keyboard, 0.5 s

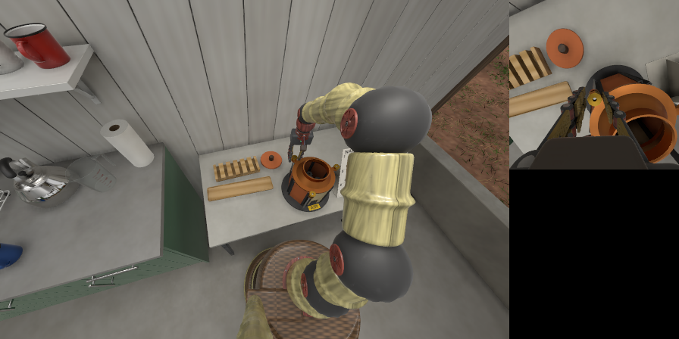R 211 712 534, 1 100 0, 100 -1 -4, 36. Base. Camera 924, 0 84 54, 100 0 0

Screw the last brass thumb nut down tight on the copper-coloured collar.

> d1 r1 s1 q57
